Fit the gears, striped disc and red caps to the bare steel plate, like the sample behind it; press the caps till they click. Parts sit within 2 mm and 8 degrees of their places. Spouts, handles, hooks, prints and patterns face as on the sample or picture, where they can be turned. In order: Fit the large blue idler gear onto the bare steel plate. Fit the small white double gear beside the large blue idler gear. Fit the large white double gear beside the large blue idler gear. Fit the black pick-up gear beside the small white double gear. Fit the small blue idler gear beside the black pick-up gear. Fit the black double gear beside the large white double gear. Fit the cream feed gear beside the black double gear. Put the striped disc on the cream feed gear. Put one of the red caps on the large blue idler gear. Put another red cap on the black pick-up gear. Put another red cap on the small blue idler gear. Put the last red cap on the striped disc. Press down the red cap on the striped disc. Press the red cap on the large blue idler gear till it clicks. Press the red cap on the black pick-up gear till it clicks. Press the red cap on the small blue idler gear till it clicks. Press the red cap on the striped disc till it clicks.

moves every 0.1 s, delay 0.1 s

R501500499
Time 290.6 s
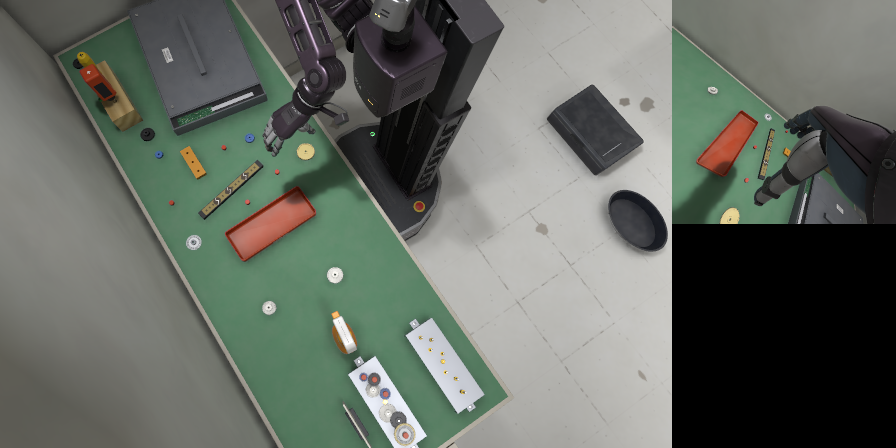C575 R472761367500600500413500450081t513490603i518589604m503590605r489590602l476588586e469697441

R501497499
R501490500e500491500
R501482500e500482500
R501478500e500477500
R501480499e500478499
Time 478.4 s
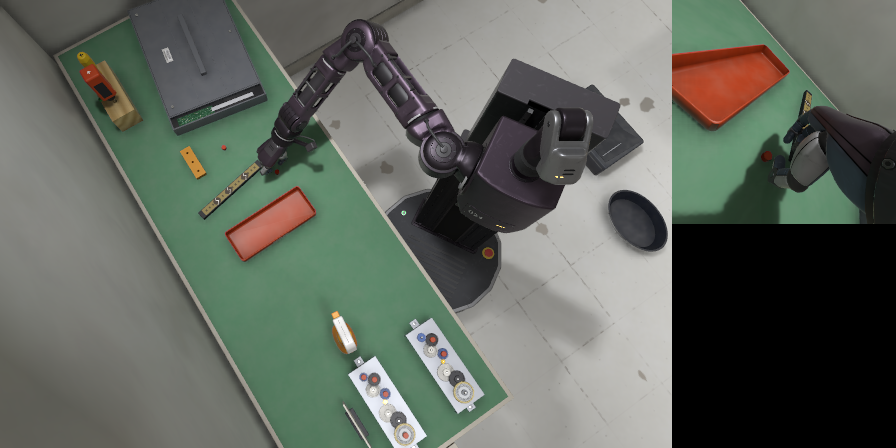C575 R452836380500600500422500437011t514523590i514556592m506537562r492534555l482533550e513748422

hold
hold
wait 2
R501500497
R501500496
hold
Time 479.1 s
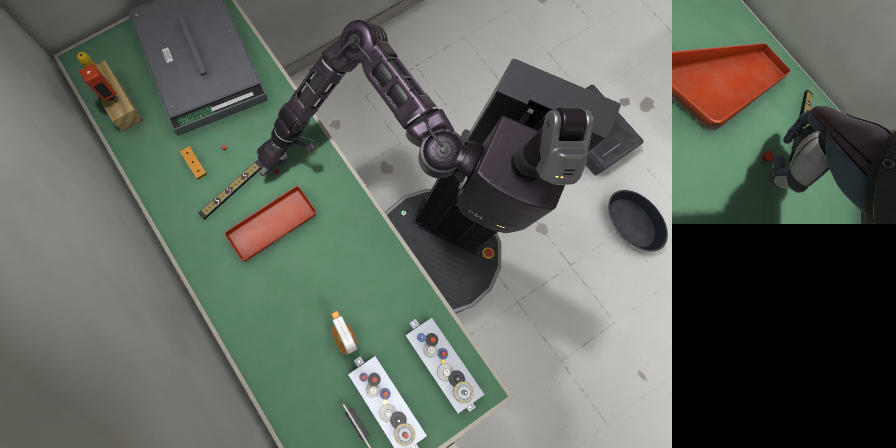C575 R452836380500600500422500437011t514523590i514556592m506537562r492534555l482533550e512748421

hold
hold
R501508499
R501516498
R500518497
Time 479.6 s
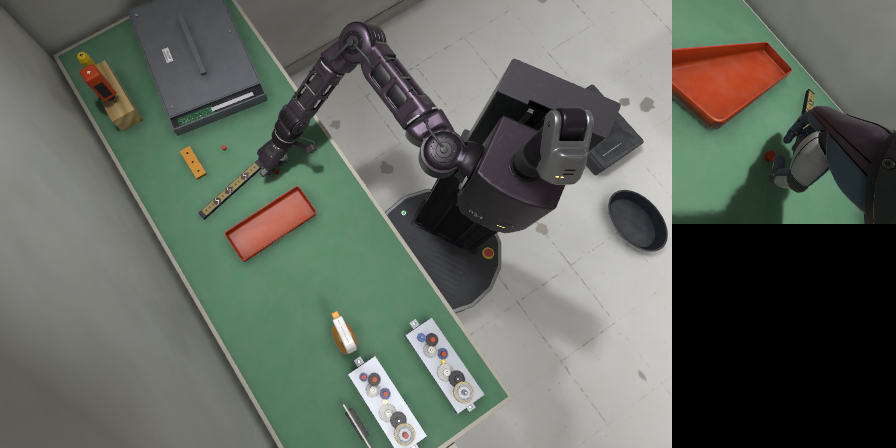C575 R452839380500600500422500437011t514523590i514556592m506537562r492534555l482533550e511749421

R500516497
R501512498
R502508498
R502504499
R501501498
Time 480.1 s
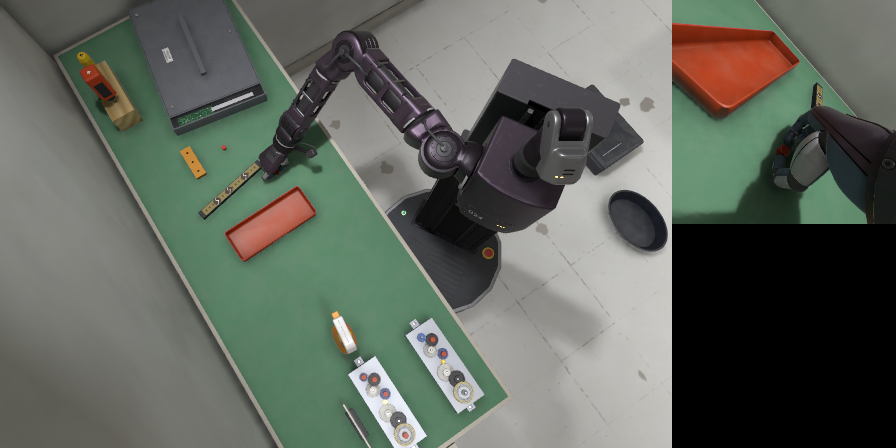C575 R452845379500600499422500437011t514523590i514556591m506537562r492534555l482533550e508752418

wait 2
Rt500504501i500496501
hold
Rt500504500i500495500
Ri500495500
Rt500502500i500495500
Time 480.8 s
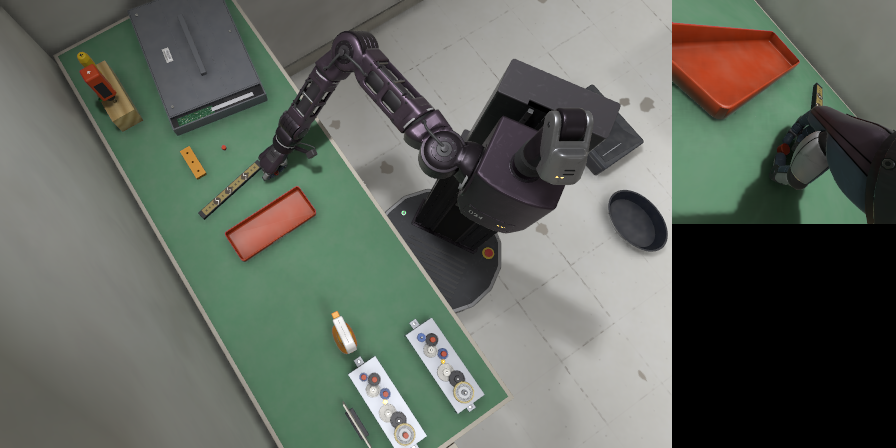C575 R452845379500600499422499437005t514527591i515552591m506537562r492534555l482533550e507752418

Rt500497500i500497500
Rt500500499i500499499
Rt500501498i500498498m500500498r500500498l500500498
Rt501504498m500500497
Ri500498500r500500497l500500498
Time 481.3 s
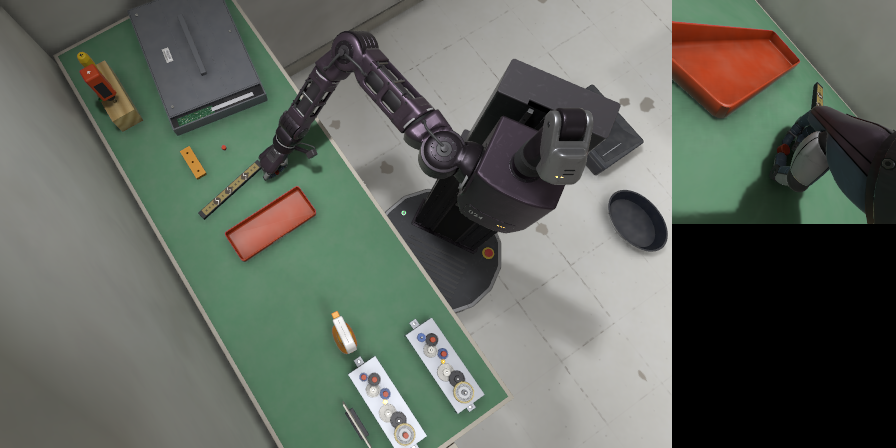C575 R452846380500600500422500437005t514526590i515550591m506537561r492534554l482533549e507752418

Rm500500497l500500498
Rt500502500r500500498
Ri500497500m500500498r500500498l500501498
R501499498m500500498
R501491498e510506509
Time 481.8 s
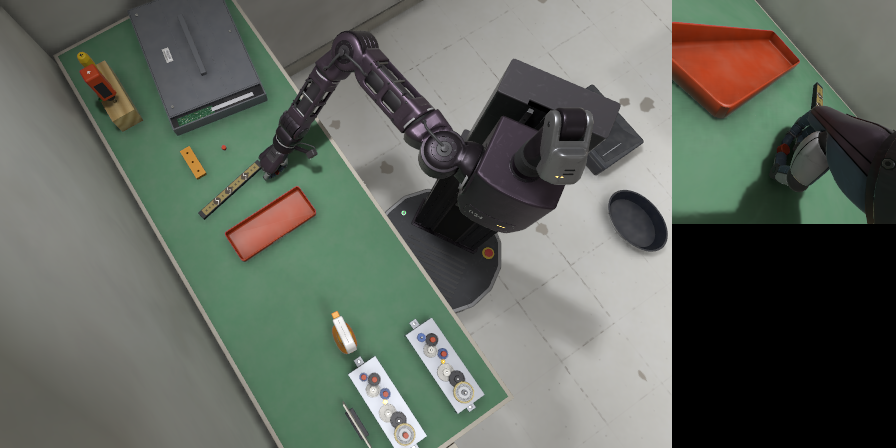C575 R452845379500600499422500437004t515527590i515549591m506537557r492534551l482534546e507752418

R503482496501499500500t500504499r500501499e515501510
R508474485500495500500i501496498
R515471473500491500500
R521476460500486500500
R526484453500483500500e497497498
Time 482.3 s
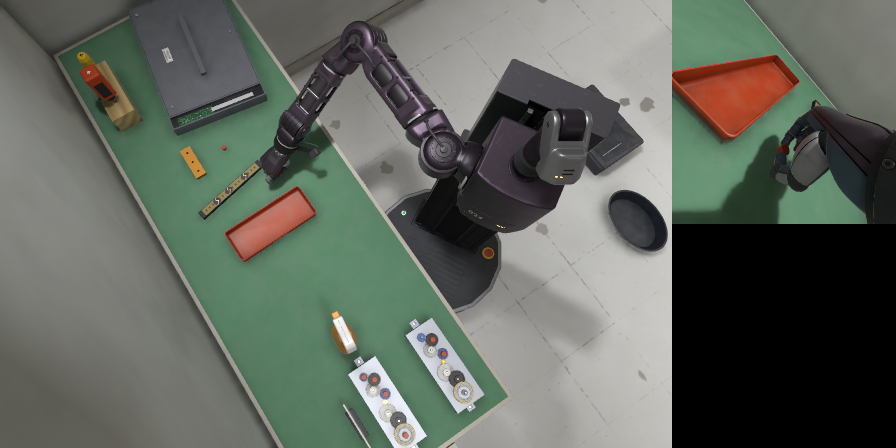C575 R456835373500600500428500431003t514527590i515549592m506537556r492534550l482534545e512749421

R528491449500481500500e492505495
R529494450500482500500
R530497451500482499500
R531498450500482499500
R532498451500482500500
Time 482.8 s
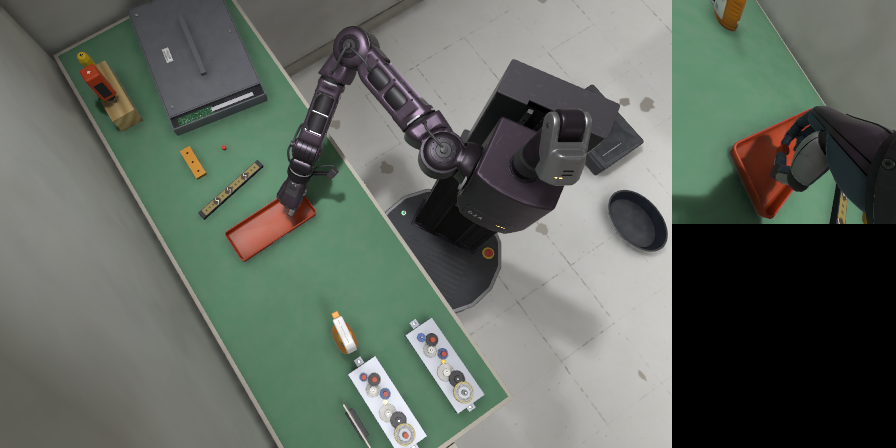C575 R471831348500600500454500411003t514527590i516549592m506537556r492534550l482534545e508751419

R532498452499482500500e477511482
R533497452499482500500e476511476
R533496452500482500500e473509472
R534496453500483500500
R534495454500484499500
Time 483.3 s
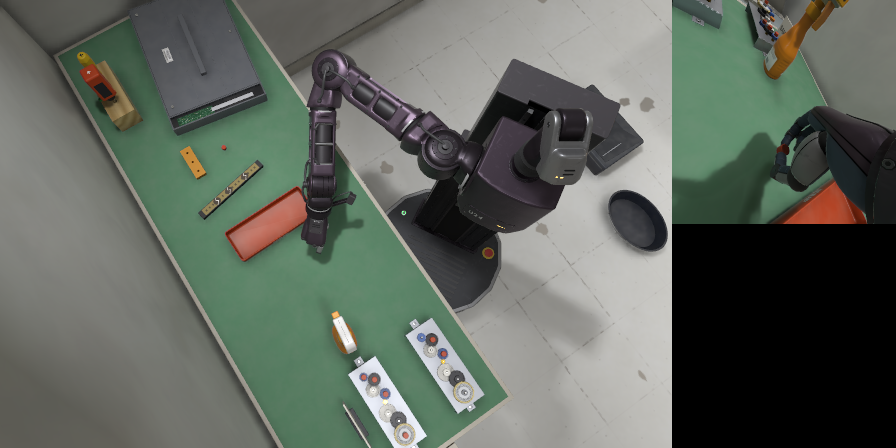C575 R487829323499600500485500401003t514527590i516549592m506537556r492534550l482534545e496756408

R535493455500485499500
R536492455500485500500
R537491457500487500500
R536490458500489500500
R538489458499491500500
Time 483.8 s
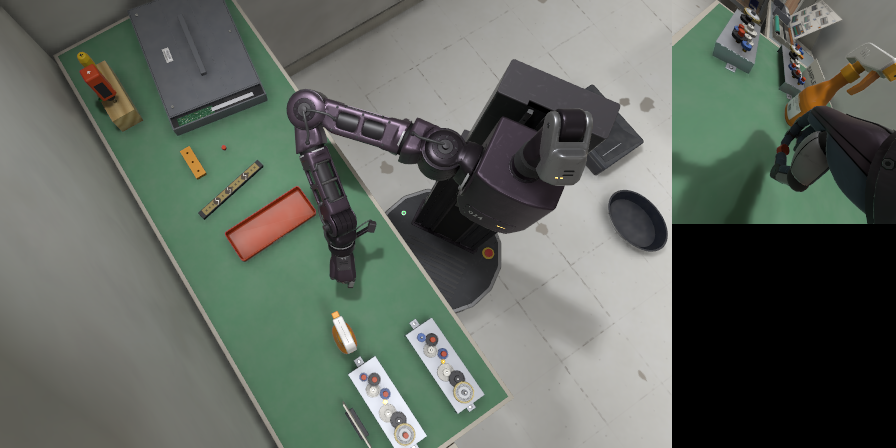C575 R505825300500600501511501401003t514527590i516549592m506537556r492534550l482534545e482758385

R539489459499492500500e488499441
R540489461500494500500e492497440
R540488462500496500500e497497440
R542488463e503500439
R543489465500501500500e508499438
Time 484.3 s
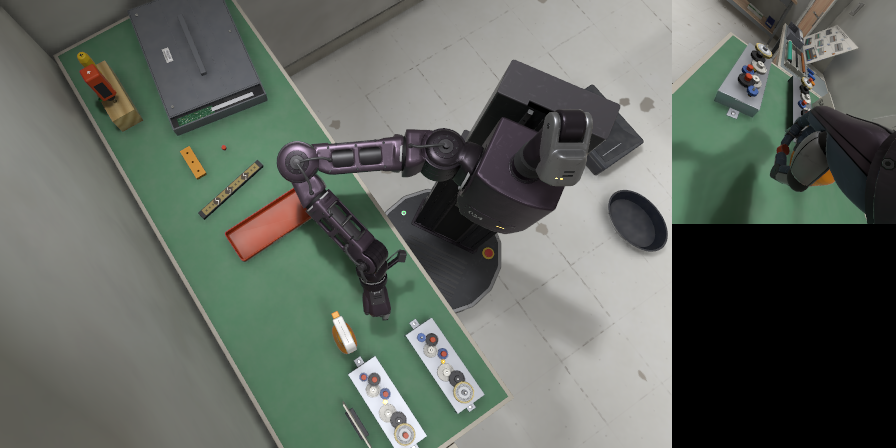C575 R525819280500600500522500402003t514527590i516549592m506537556r492534550l482534545e476757353

R545491466499503500500
R545493467499503500500t501503499
R540499472500504499500
R532506479500504500500
R520511488
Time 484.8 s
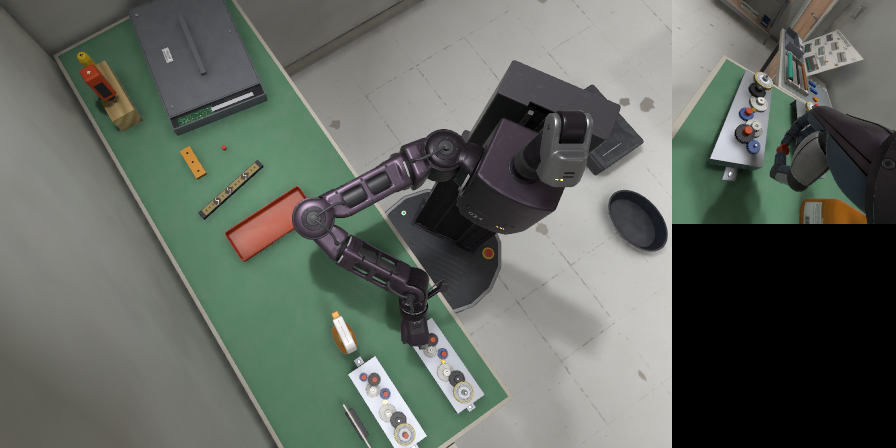C575 R547817263500600501516501401004t515527590i516549592m506537556r492534550l482534545e484759322

R510513495
R503511499
R501508500
R501505500
R502503500e499498500
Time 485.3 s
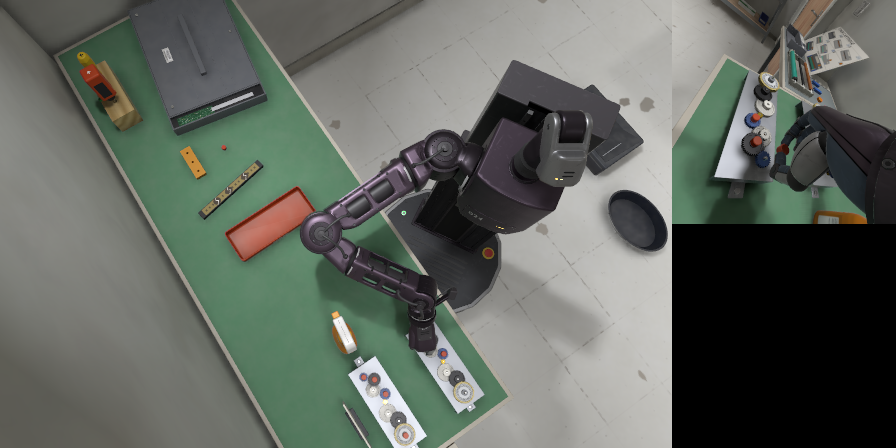C575 R550822261500600500515500401004t515527590i516549592m506537556r492534550l482534545e488764316

hold
hold
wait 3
R501500501
R501500502
hold
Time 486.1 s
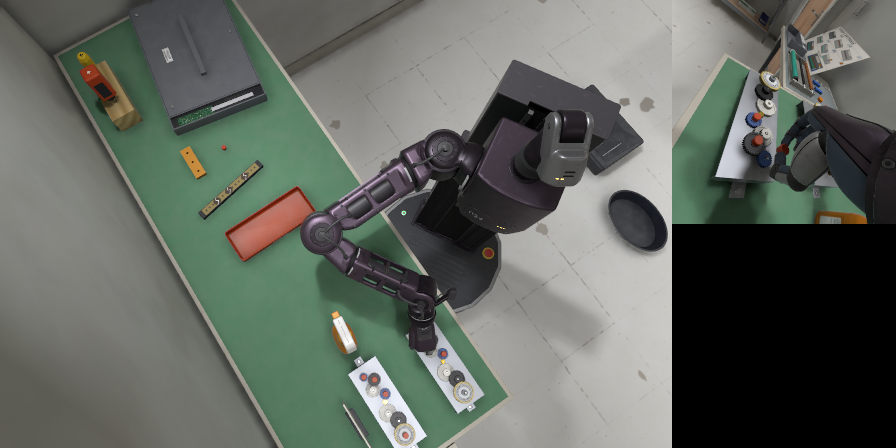C575 R551823261500600500515500401004t515527590i516549592m506537556r492534550l482534545e488763315

hold
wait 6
R502507500
R502514500
R502515500
R501512500
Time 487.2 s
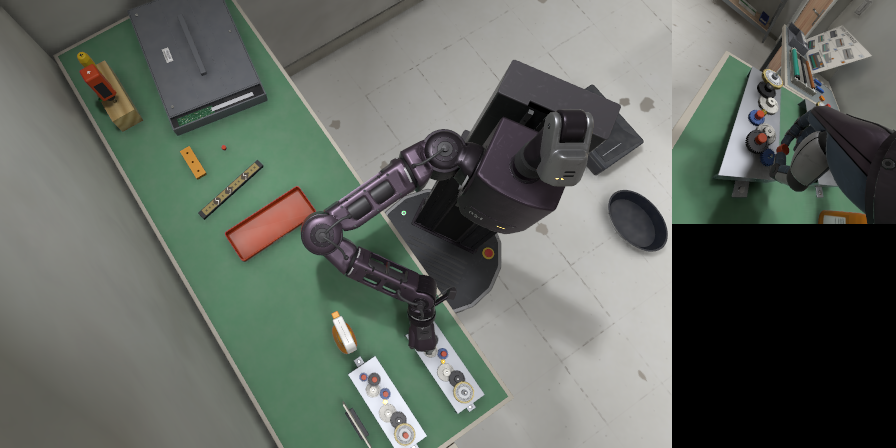C575 R551826262500600500515500401004t515527590i516549592m506537556r492534550l482534545e489766315

R501509501
R501506501
R501505500
R501506500
hold
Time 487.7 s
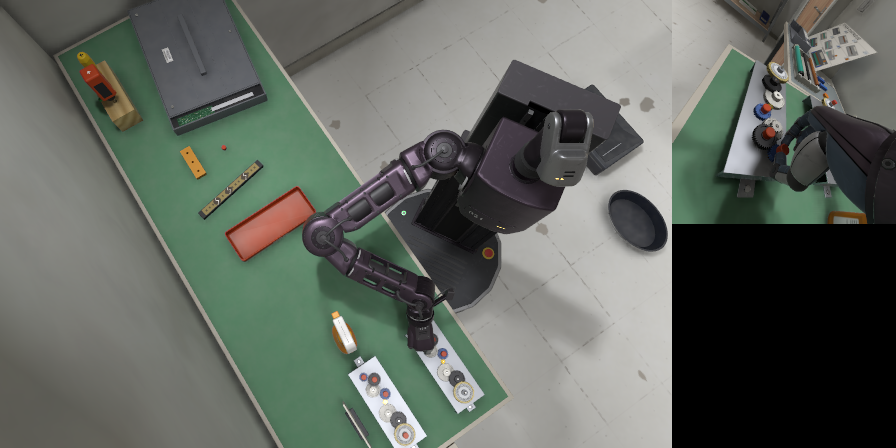C575 R551830262500600500515500401004t515527590i516549592m506537556r492534550l482534545e489769316

hold
hold
Rt500502500i500498499
R501499500t499500500i500499500
R501498500t500498500i500502500
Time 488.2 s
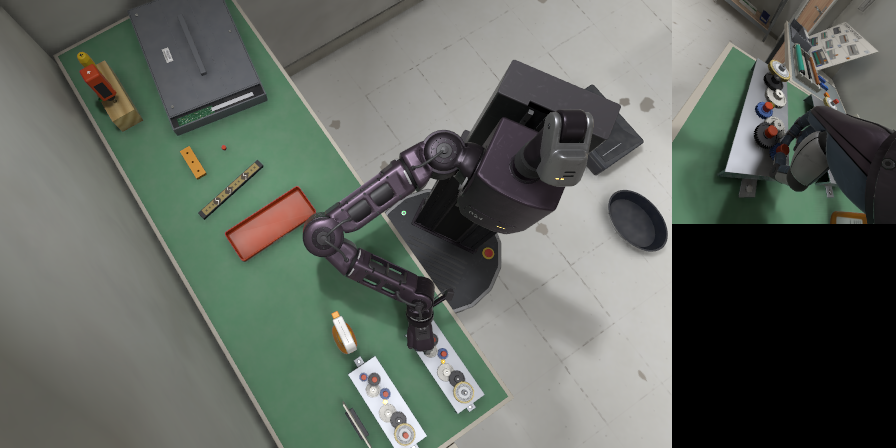C575 R551831262500600500515500401004t515527591i515549592m506537556r492534550l482534545e489770316

R501497500t500496500i500504500
R501490500t500495500i499507500m500500502r500500501l500500501
R498483502i499506500m500500504r500500503
R488477509t500499500m500500505l500500502
R475476517t500501500r499500503e481479530
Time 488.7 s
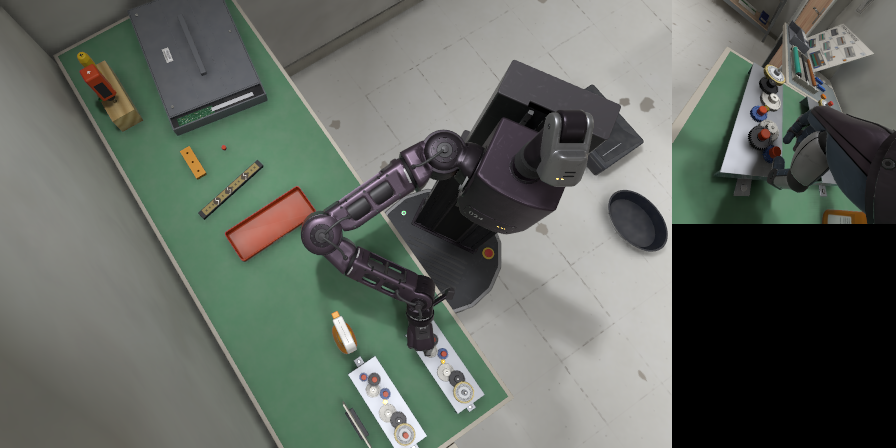C575 R550826262500600500515500401013t514521591i515556592m506536558r492534552l482534546e488767316

R464484525500501500500m499500503e476480545
R457495530500502500500r500500502l500500501e478487555
R455503533500503500500l500500501
R456506535500504500500l500500501
R458509536501506500500
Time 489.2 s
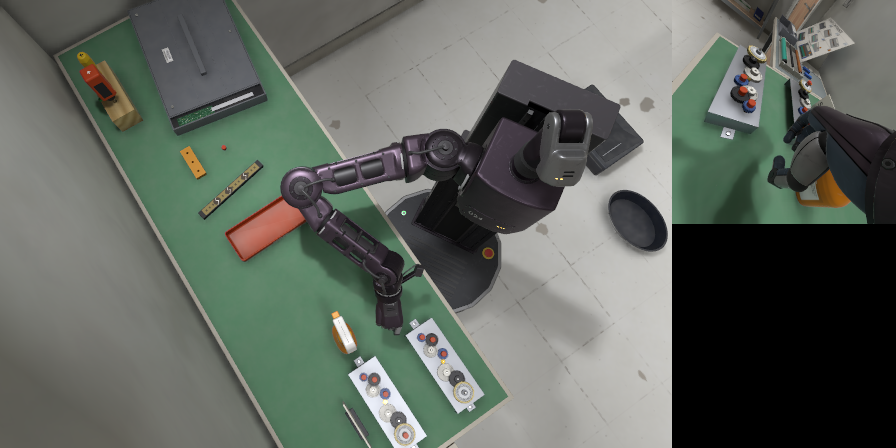C575 R529822276500600499512499401012t514522591i514557592m505536562r492534555l482534548e478760340

R459510537501507500500
R460510538500509500500l501499502
R461510539500512501500
R462510540501514501500
R463509541501515500500
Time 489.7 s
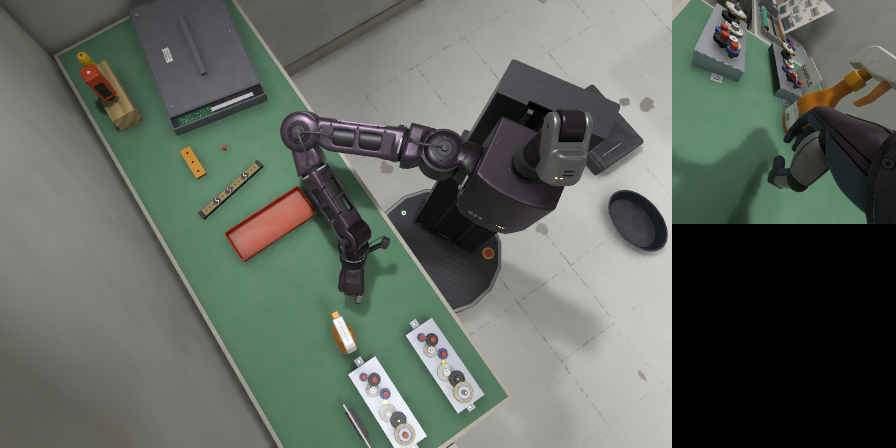C575 R507827296500600500495500400012t514522591i514557592m505536562r492534555l482533550e478759373

R464508542500516500500
R464507542500517500500
R464505542500518501500e525494542
R464505543501519500500e527496538
R464504543501520500500
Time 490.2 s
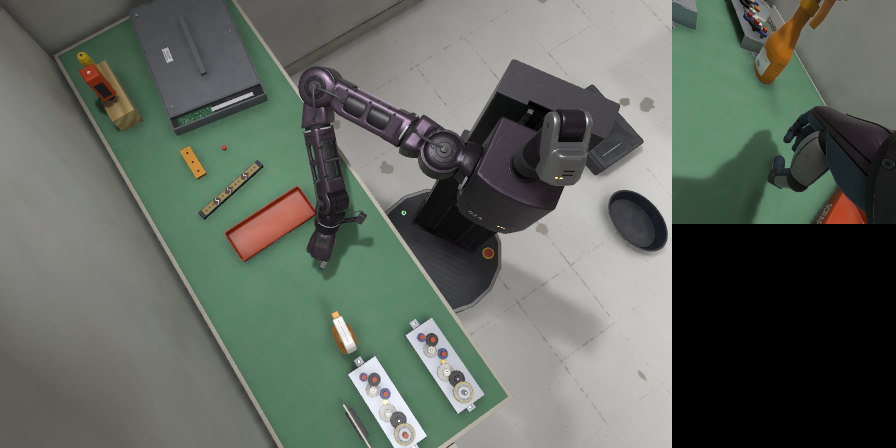C575 R488831318500600500466500406012t514522591i514557592m505536562r492534555l482533550e488756398

R463503543500520500500
R463502542500519501500
R463501541501518501500
R463500541501518500500
R462499540500518500500e513493512
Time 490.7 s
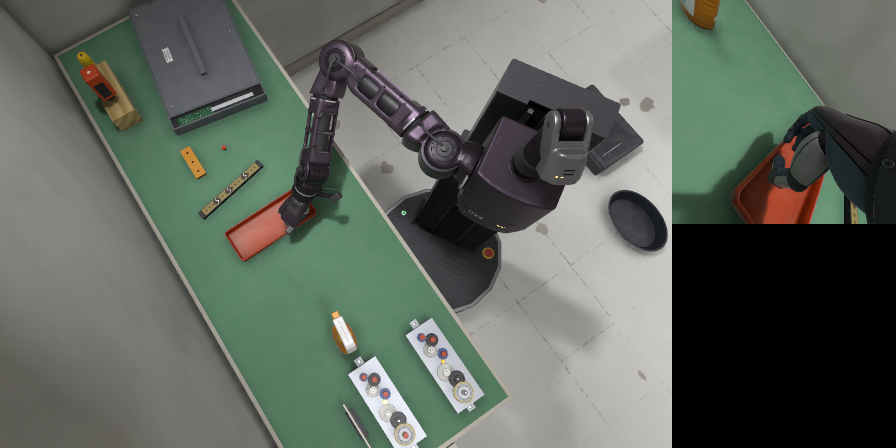C575 R468832341500600500436500423012t514522591i514557592m505536562r492534555l482533550e500753412

R461498540500518500500e509495507
R461496540501517501500e506494505
R461496540501517501500
R461495539500517501500
R460495540500518500500
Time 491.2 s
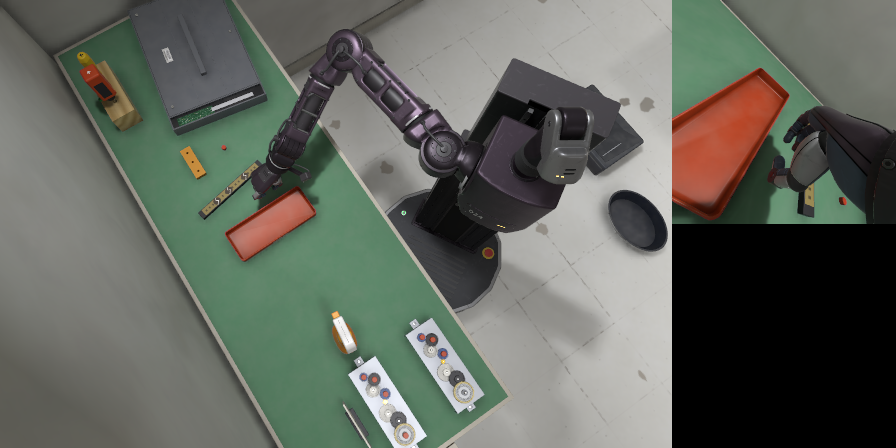C575 R447831363500600500415500447012t514522591i514557592m505536562r492534555l482533550e504749416

R460494540501518500500
R461494540501518501500e491496491
R462495540501519501500e491501491
R463497541500520500500e488506489
R464500540500519500500e485510486
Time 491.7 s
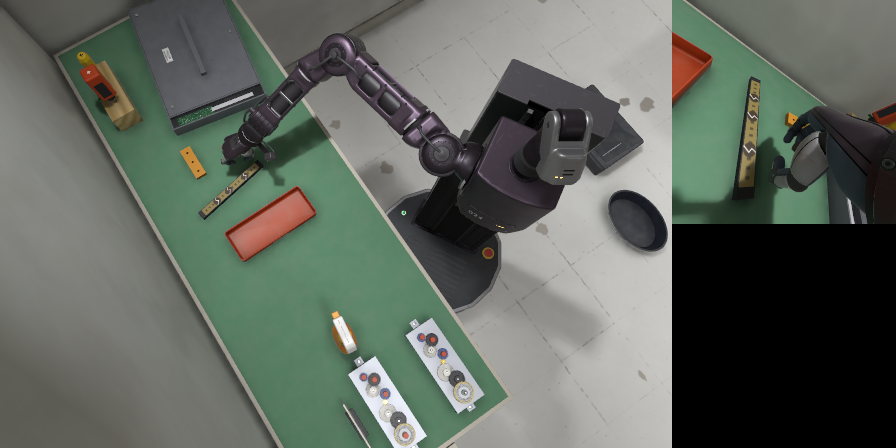C575 R427828384500600500402500478012t514522591i514557592m505536562r492534555l482533550e501746412

R468505536501517501500e483516485
R475511528501514501500
R485513517501509500500
R493515507501504500500
R499512501
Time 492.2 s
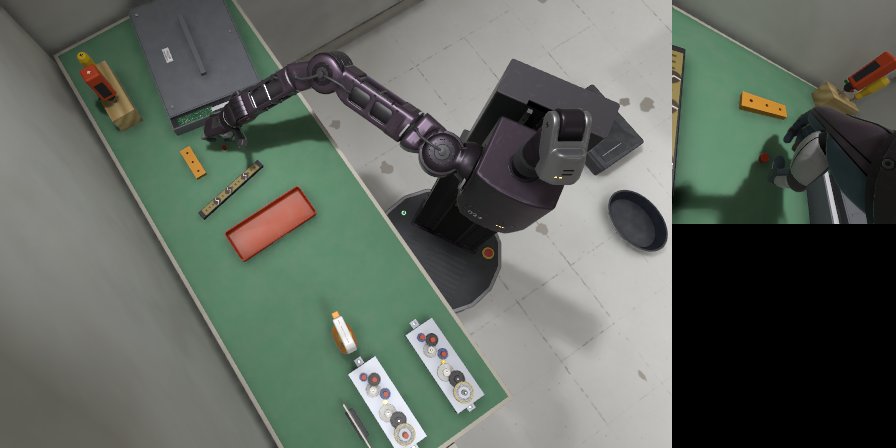C575 R413833399501600499400501502012t514522591i514557592m505536562r492534555l482533550e494752405

R501508499
R502504499
R501502498
hold
hold
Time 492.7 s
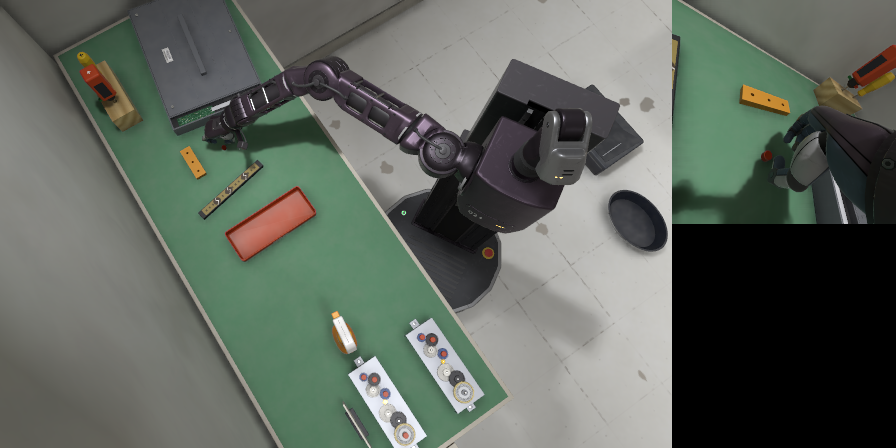C575 R413836400500600500400500502012t514522591i514557592m505536562r492534555l482533550e492755403

R502499498
hold
hold
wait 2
R502499497
hold
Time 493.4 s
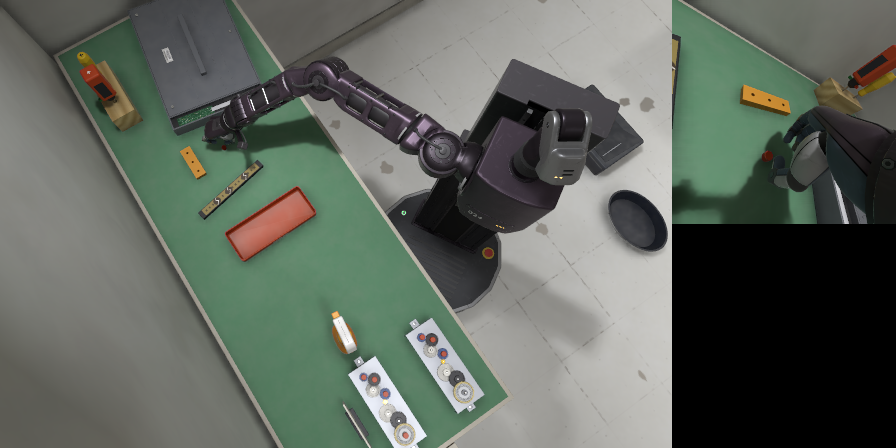C575 R413836399500600500400500502012t514522591i514557592m505536562r492534555l482533550e492755403

hold
hold
R502507498
R502516498
R502518498
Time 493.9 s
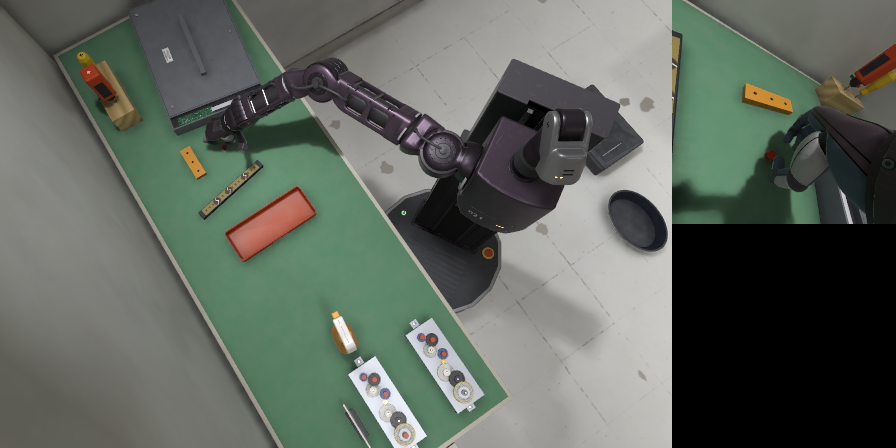C575 R413839399500600500400500502012t514522591i514557592m505536562r492534555l482533550e491755402

R502516497
R502511498
R501507498
hold
hold
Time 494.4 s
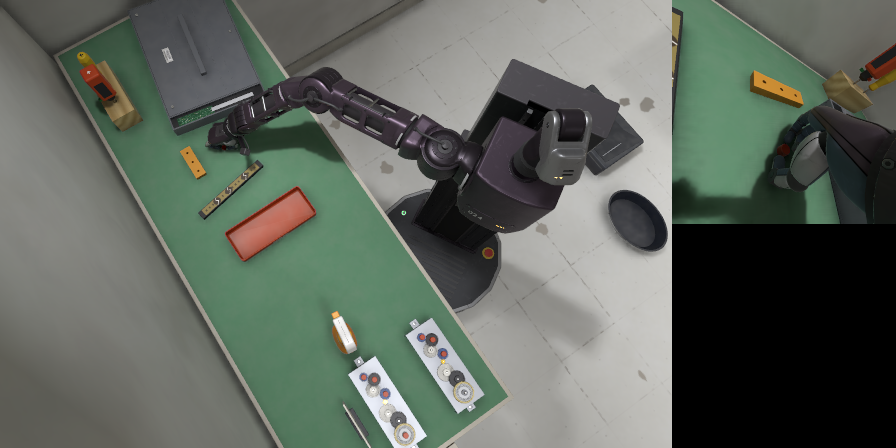C575 R413845399500600500400500502012t514522591i515556591m505536562r492534555l482533550e489760398

hold
Rt500505500i500496501
hold
Ri500495501
Ri500495500
Ri501495500
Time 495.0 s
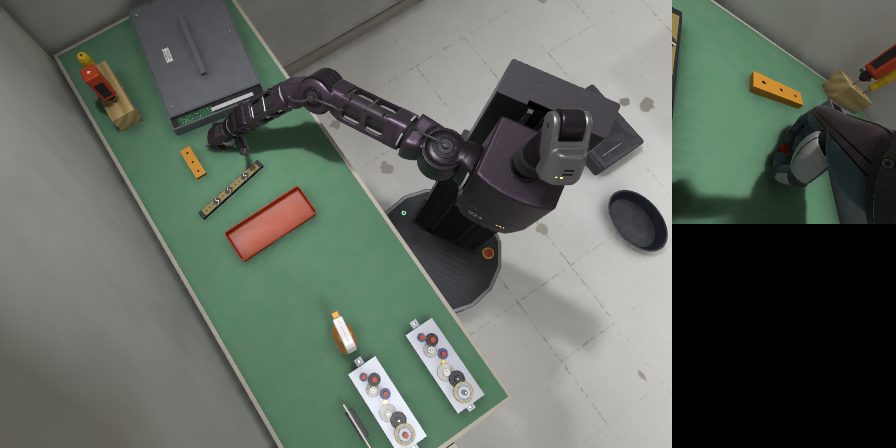C575 R412845399500600500400500502006t514527591i515553592m505536562r492534555l482533550e489760398

Rt500501500i501495500
Rt500498500i500499500
Rt500501499i500498499m500500499r500500499l500500499
Rm500500497r500500497l500500498
Rt501503498i501497499
Rt501503499m500500497l500500498
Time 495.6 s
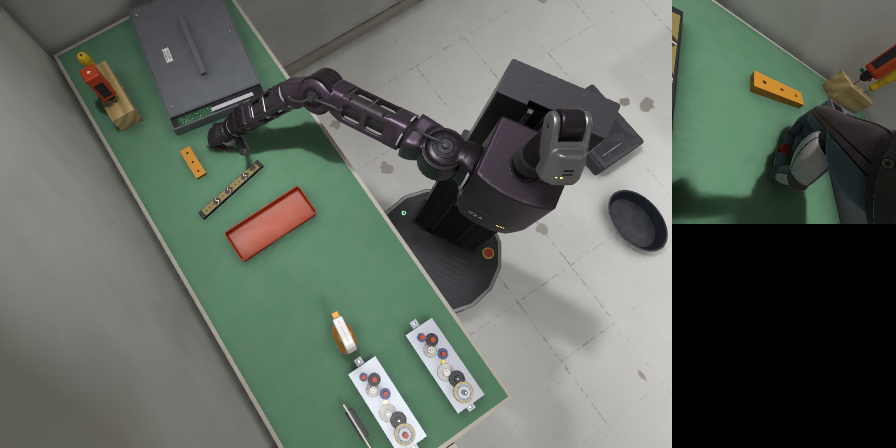C575 R413846399500600500400500502004t514527590i515551591m505536561r492534554l482533549e489760398

Ri500497500m500500497r500500498l500500498
Rr500500498
Rm500500498l500500498
R503495499m500501499r500501498
R504487499
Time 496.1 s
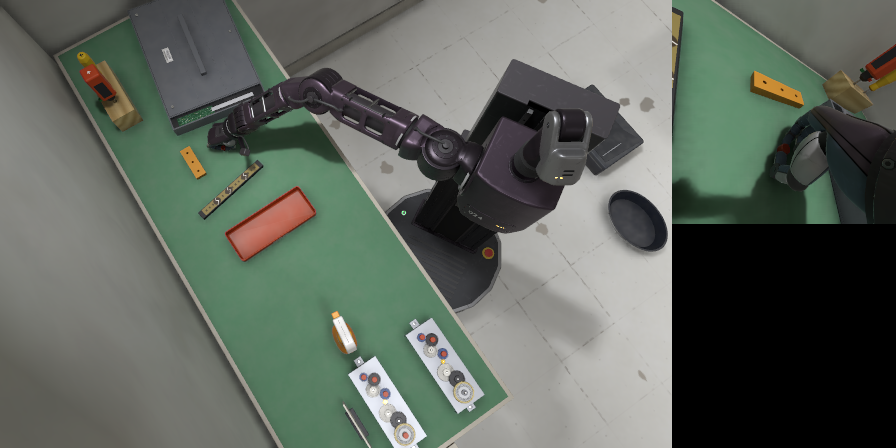C575 R413846399500600500400500502003t515527590i515550591m505536557r492534551l482533546e489760398

R508477494500498500500
R515468485500493500500t500503499i501496498l500501499
R524467474500488500500
R532473465500484500500
R537482459500481500500
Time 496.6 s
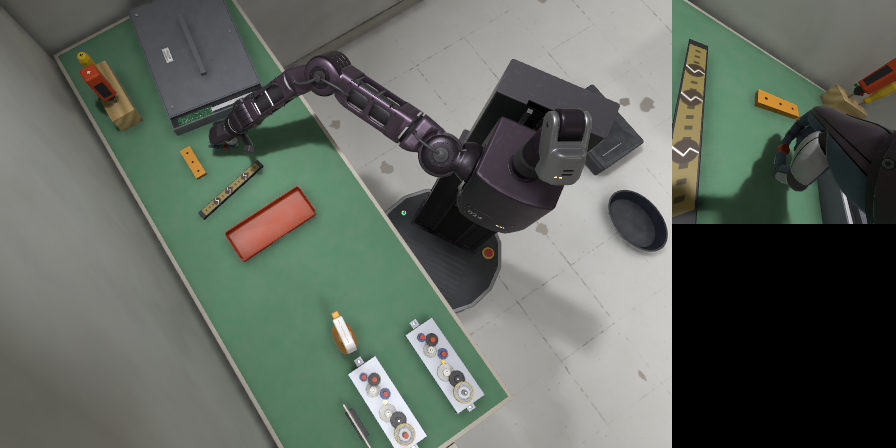C575 R418834394500600500400500493004t515527590i515550591m505537556r492535549l482534545e494749405

R539490457499481500500
R540495456499480500500
R541497456499480499500
R540499456499480499500
R539500455500481499500
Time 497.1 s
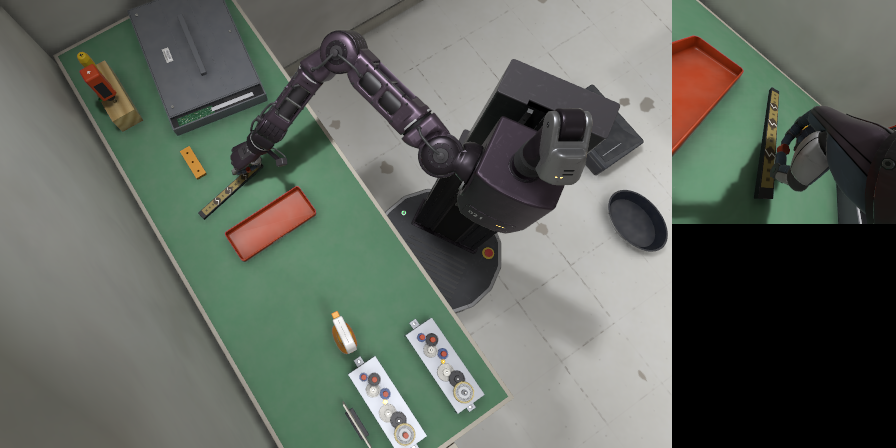C575 R437828373499600500408500460004t515527590i515550591m505537556r492535549l482534545e502743412

R539500455500481499500
R539499455499481499500e498506499
R537499456499481500500e496507498
R537498455500480500500e492506494
R538498455500480499500
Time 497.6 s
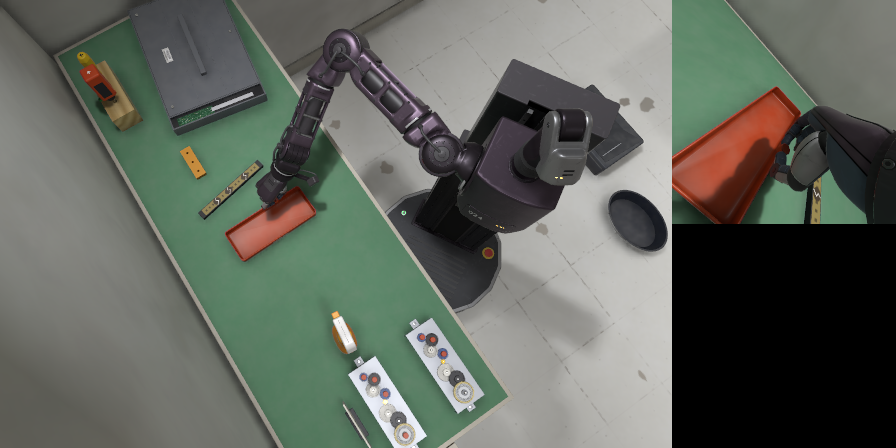C575 R456828351500600500427500432004t515527590i515550591m505537556r492535549l482534545e502745413

R538498455500481499500
R537497455500481500500
R538497456500481500500
R538496457500481500500
R539496457500481499500
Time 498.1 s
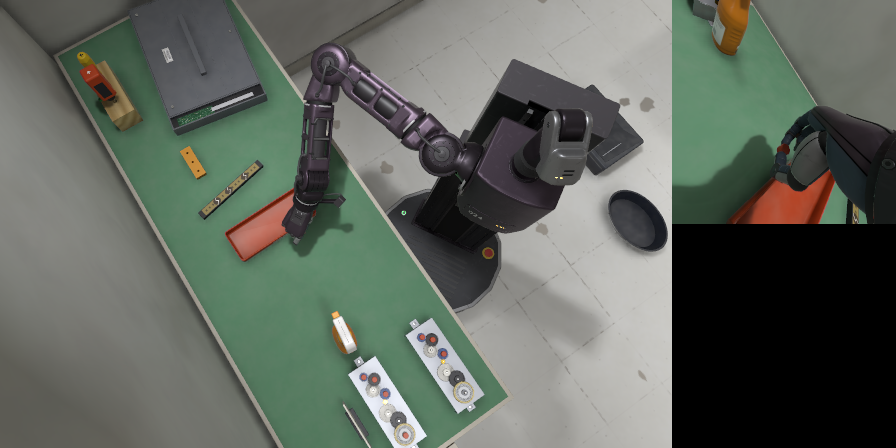C575 R475826328499600500455500411004t515527590i515550591m505537556r492535549l482534545e495748406

R539496458500480499500
R539495459499480500500
R540494459499481500500
R541494460500481500500
R542494460500481500500
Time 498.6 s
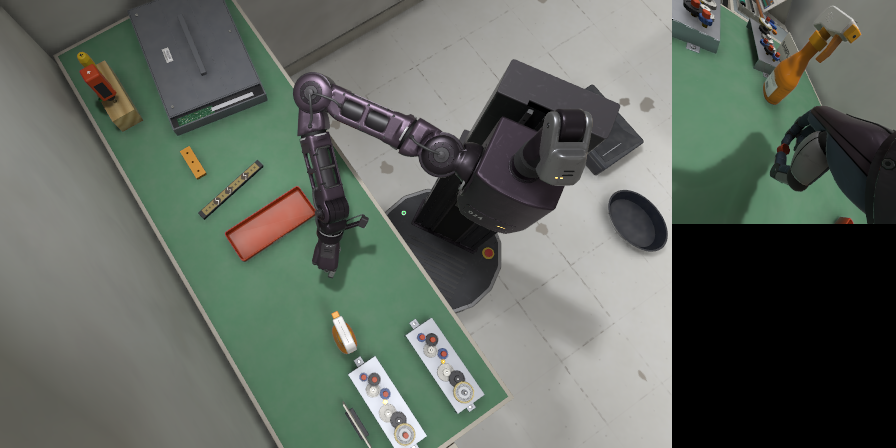C575 R495824307500600500488500401004t515527590i515550591m505537556r492535549l482534545e484755391

R542493461500482500500e485515453
R542492461500483499500e488513449
R542492462500484500500e491510446
R542493463500485500500
R543492463500486500500
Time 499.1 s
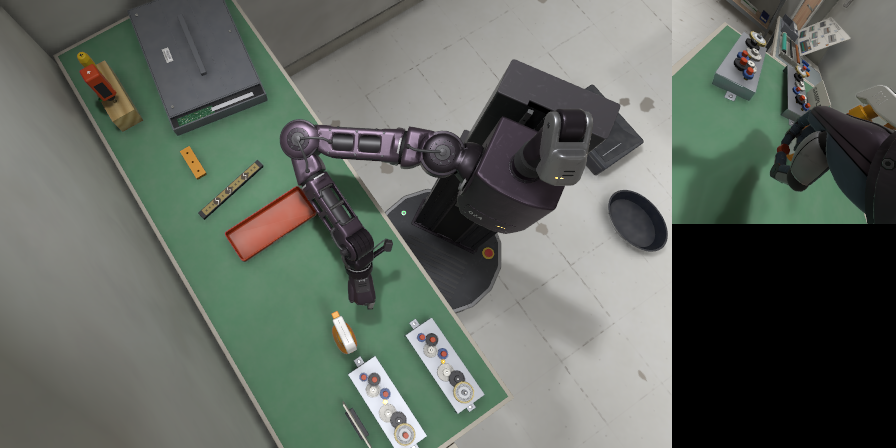C575 R517820287500600500520500402004t515527590i515550591m505537556r492535549l482534545e477763365

R543491462499487500500
R542491462499488500500
R541491462500490500500e512502444
R541490462500492500500e517497443
R541490462499494499500
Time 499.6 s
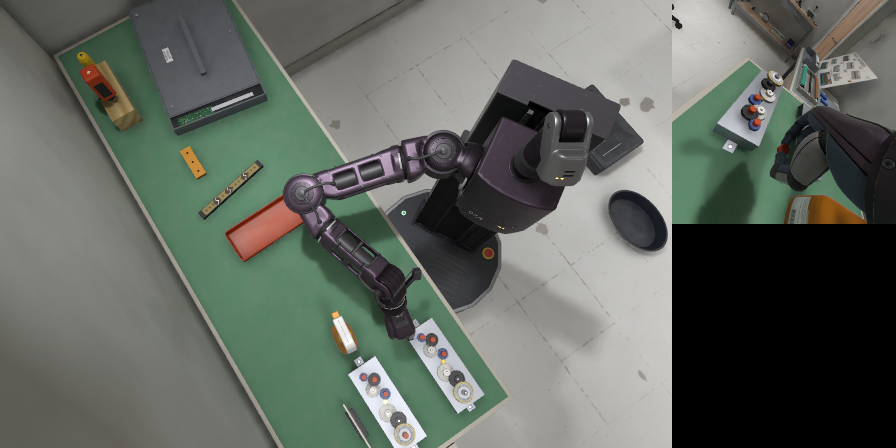C575 R538816267500600500542501409004t515527590i515550591m505537556r492535549l482534545e480766334

R540490461499495500500
R540491460500496500500
R539492459
R538494459
R538496459e537497461
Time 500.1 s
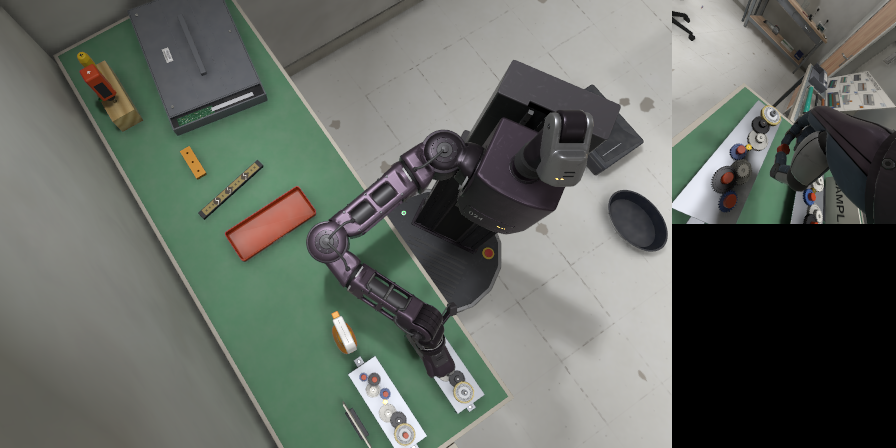C575 R559811247500600501549501413004t515527590i515550591m505537556r492535549l482534545e494765308

R535501462499501500500
R530507468
R520512477
R510514488
R503513496
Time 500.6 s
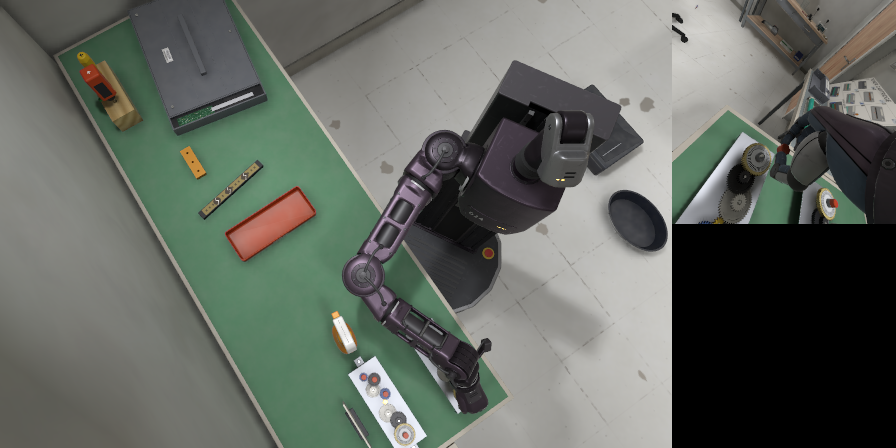C575 R575813229500600501549501413004t515527590i515550591m505537556r492535549l482534545e512766292

R501510500
R501507501
R501504501
hold
hold
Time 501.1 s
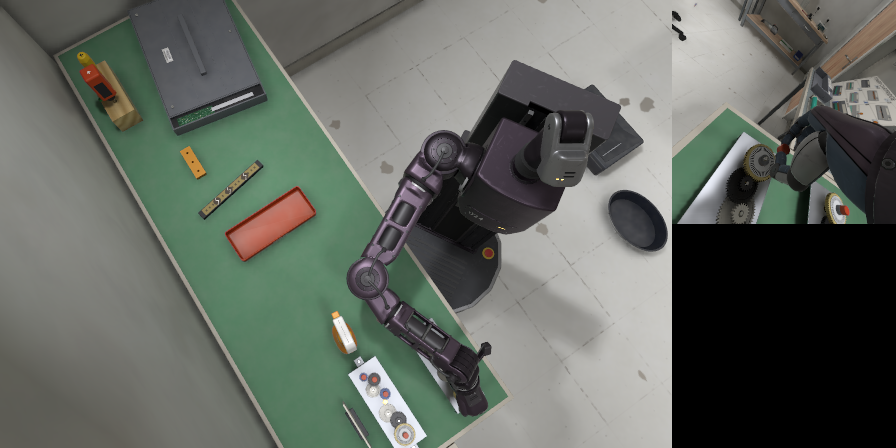C575 R576818227500600500549500413004t515527590i515550591m505537556r492535549l482534545e514769291

R501500501
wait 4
R500500501
R500500502
hold
hold
hold
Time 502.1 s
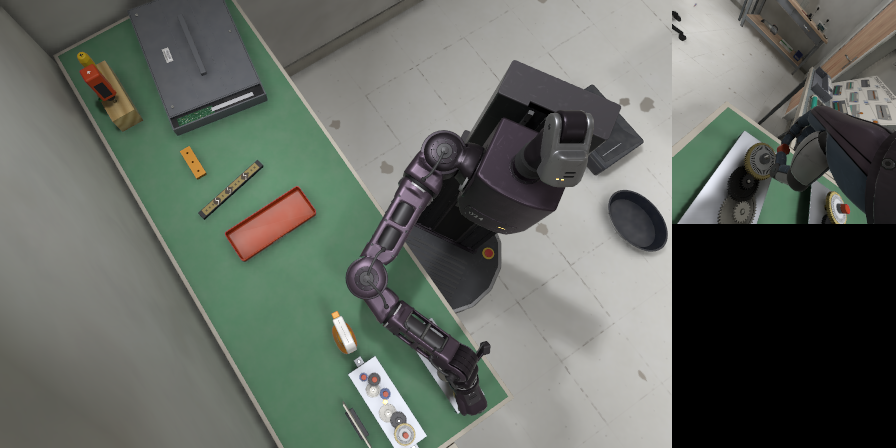C575 R576818228500600500548500413004t515527590i515550591m505537556r492535549l482534545e513770292

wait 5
R501507502
R501514502
R501515502
R502512501
R501509501
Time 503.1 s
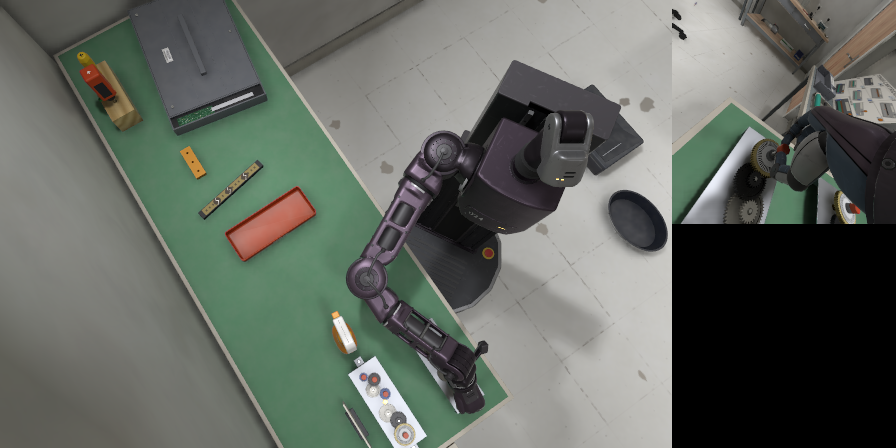C575 R576823228500600500548500413004t515527590i515550591m505537556r492535549l482534545e513772292

R501507500
R501506500
R501505501
R501503501
hold
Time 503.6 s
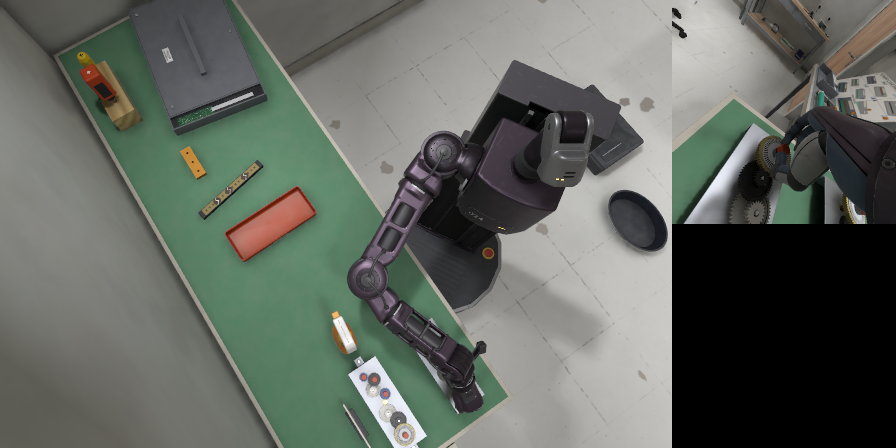C575 R576827228500600500549500413004t515527590i515550591m505537556r492535549l482534545e514775293

hold
Rt501502500i500497499
R501499501t500501500i500499500
R501498501t500499500i500501500
R501497500t500497500i500503500
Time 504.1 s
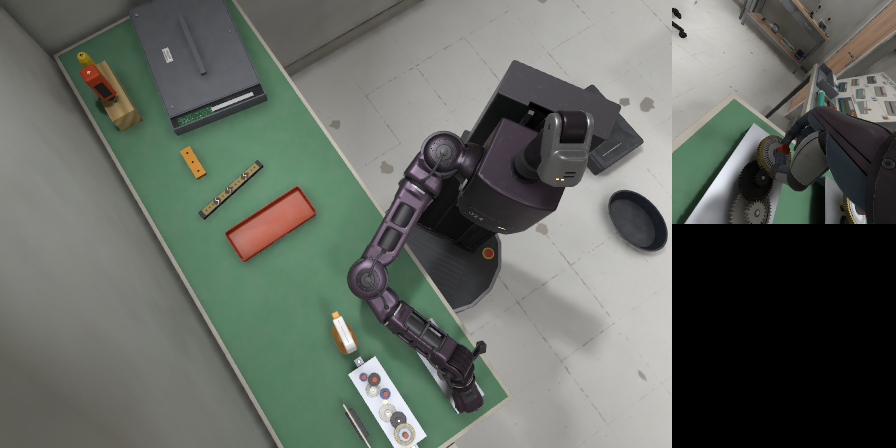C575 R576827228500600500548500413004t515527591i515550592m505537556r492535549l482534545e514775293

R501491500t500495500i500505500
R501484501i500504500e498489498
R501481501t500498500i500503500m500500502r500500502l500500501e497486498
R501484501m500499504r500499504
R501490500i499501500m500500504
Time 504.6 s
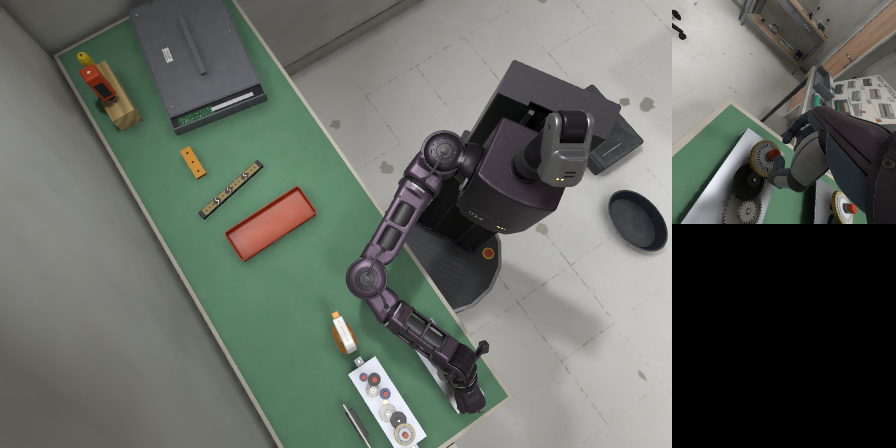C575 R576820228500600500548500413012t515522590i515555592m505537557r492535550l482534545e513771292

Rm500500504r500499504l501498503
R501499500r500500502
Rr500500502
Rl500500502
Rt503502501i500503501m500500501l500500501
Rt521512502i498517506m500501515r500499506l500500502
